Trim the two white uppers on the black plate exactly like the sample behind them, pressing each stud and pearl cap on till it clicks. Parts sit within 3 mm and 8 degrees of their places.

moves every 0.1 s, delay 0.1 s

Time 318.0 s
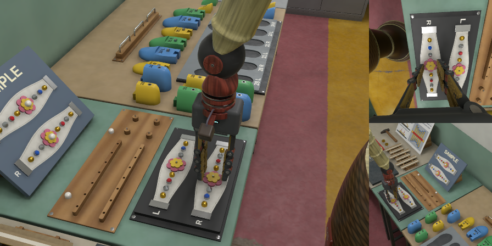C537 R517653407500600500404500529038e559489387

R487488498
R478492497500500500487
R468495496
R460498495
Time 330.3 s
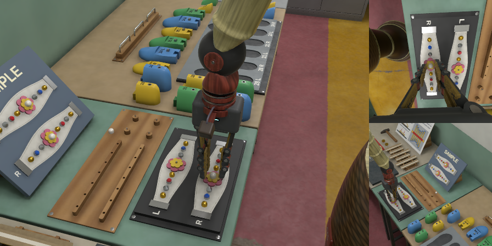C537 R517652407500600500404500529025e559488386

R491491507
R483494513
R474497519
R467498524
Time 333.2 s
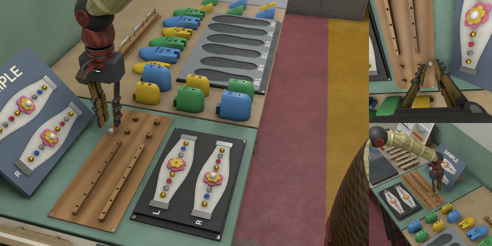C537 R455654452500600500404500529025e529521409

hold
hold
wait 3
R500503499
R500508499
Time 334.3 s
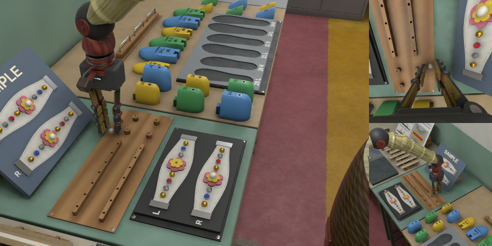C537 R455659452500600500404500529025e528524409

R501500499
hold
R501499499500500501475
hold
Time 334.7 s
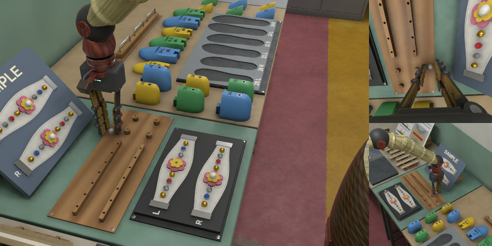C537 R455660452500600500404500529025e528525409

R501498499500500500500
hold
hold
hold
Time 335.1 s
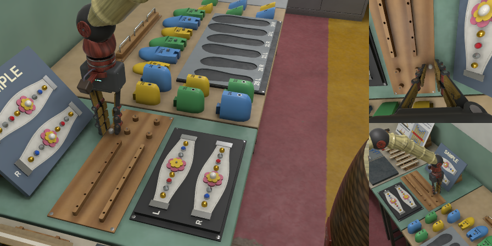C537 R455660452500600500404500529021e528525410

hold
hold
hold
hold
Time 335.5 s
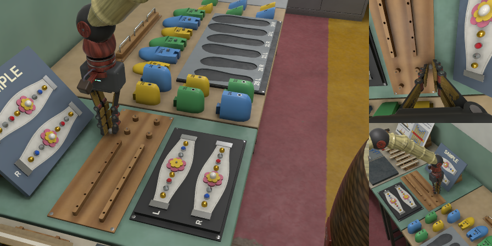C537 R455660452500600500404500529011e528525410

hold
hold
R501494499
R501488499
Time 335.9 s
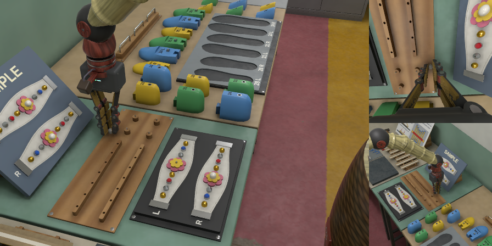C537 R455660452500600500404500529011e528525410

R501481499
R502477499
R504478497
R507482494
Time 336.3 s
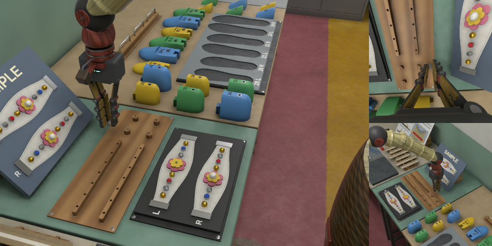C537 R455653452499600500404499529011e530521409

R513489489
R520495484
R527499479
R533499474
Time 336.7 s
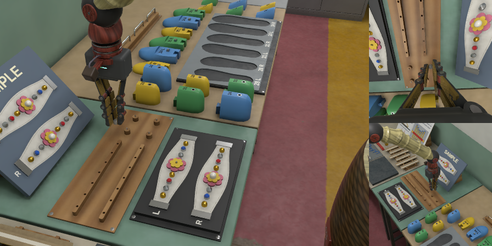C537 R461650447499600500404499529011e533514406

R537498471
R539498470
R540499469
R539499469
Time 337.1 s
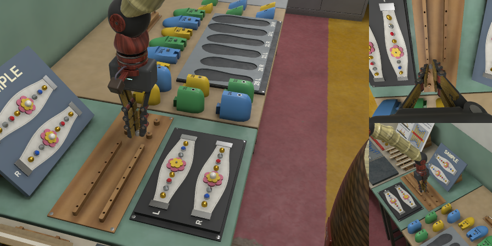C537 R476649435499600501404499529011e540504400

R538499470
R535499473
R530500477
R523500482
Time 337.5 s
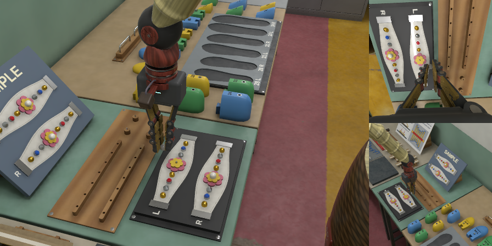C537 R491650423499600501404499529011e548496394

R516500488
R510499493
R505499497
R502498499
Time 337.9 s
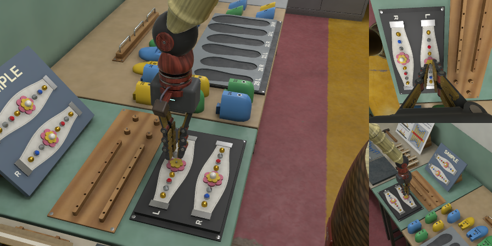C537 R497650418499600500404499529011e551493391

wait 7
R501499500
hold
hold
hold
hold
hold
hold
R501501500
R501504500
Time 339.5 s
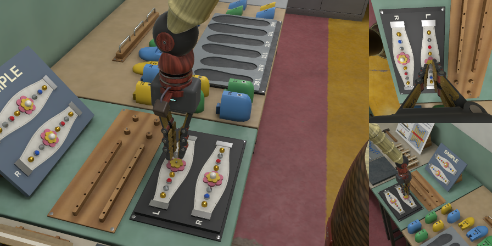C537 R497650419500600500404500529011e551494391

R501506500
R501505500
R501505500
R501505500
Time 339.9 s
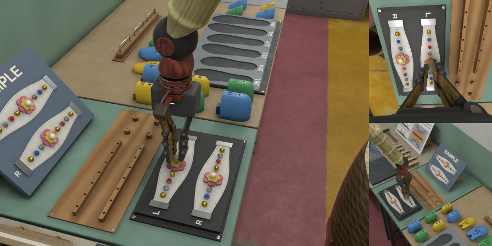C537 R497653419500600500404500529011e550495392

R501506499
R501508499
R501510500
R501513500
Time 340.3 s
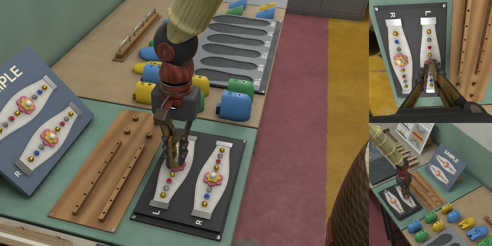C537 R497655418500600500404500529011e549497393

R501514500
hold
hold
R501509500
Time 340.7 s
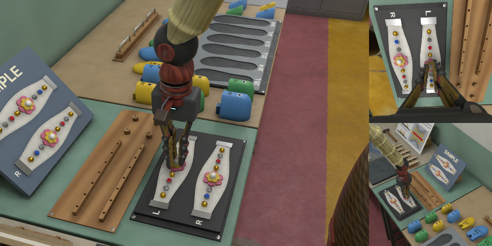C537 R497655418500600500404500529011e548497393

R501505500
R501502500
R501499500
R501498500
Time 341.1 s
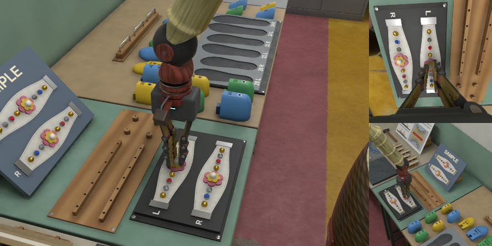C537 R497655418500600500404500529011e548497393

R501497500
hold
hold
R501497500500500500514
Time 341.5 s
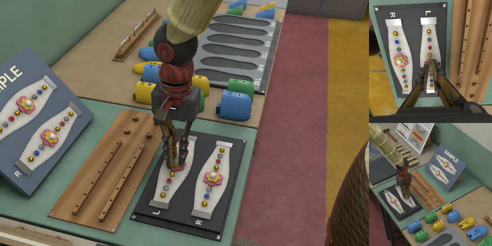C537 R497655418500600500404500529011e549497393

hold
hold
hold
hold
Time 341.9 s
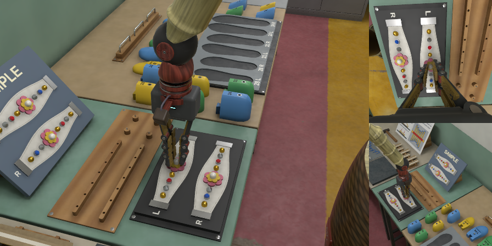C537 R497655419500600500404500529020e549496393

hold
R501497499
R501494499
R501487500
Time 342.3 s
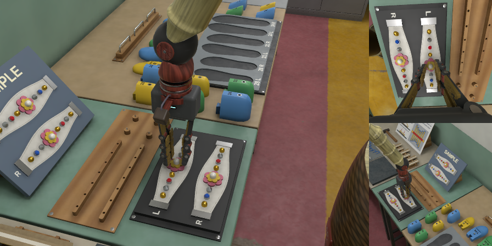C537 R497654418500600500404500529025e549496392

R502479500
R506470498500500501540
R513462496500500500540
R519457494500500500540
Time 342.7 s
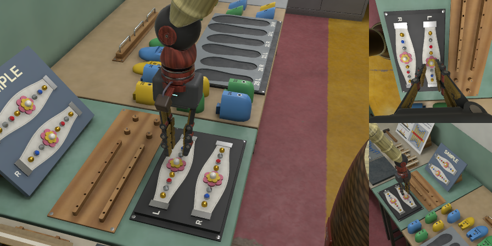C537 R499645418499600500404499529025e553491390

R525456493500500500540
R528460492499500499540
R527466493499500499540
R522476494500500499540
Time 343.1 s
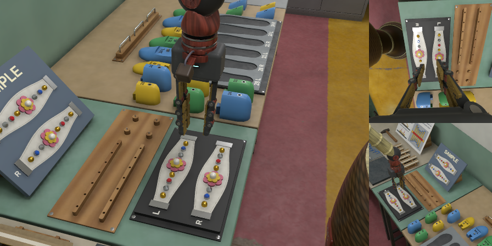C537 R509628415499600500404499529039e568479384

R516485496500500499540
R509491498500500499540
R504496500500500499540
R501498500500500500540
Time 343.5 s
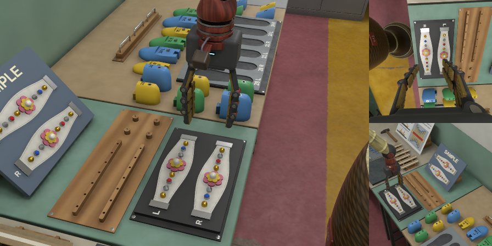C537 R514622413499600500404499529074e576474380

R501499500500500500540
R501499500500500500540
R501499500500500500535
hold
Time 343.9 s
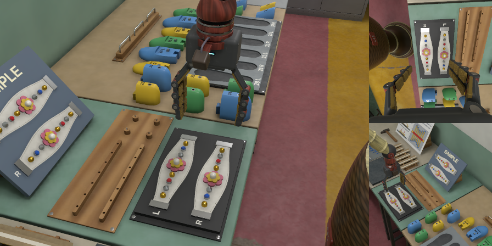C537 R514622414499600500404499528110e576474380

hold
hold
hold
hold
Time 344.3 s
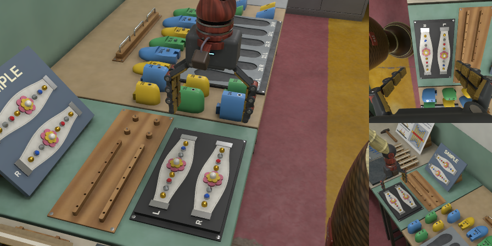C537 R514622414499600500404499528131e576474380

hold
hold
hold
hold
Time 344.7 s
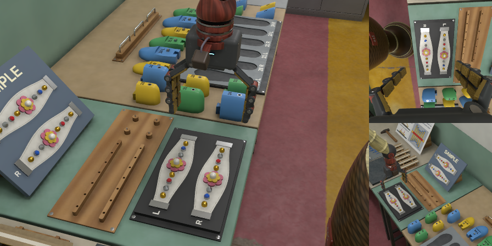C537 R514622414499600500404499528131e576474380

hold
hold
hold
hold
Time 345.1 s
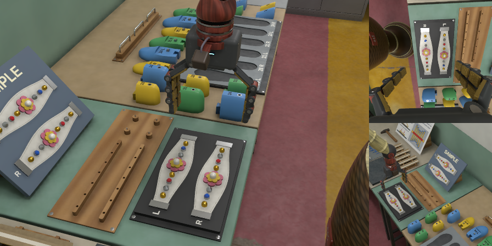C537 R514622414499600500404499528131e576474380

done
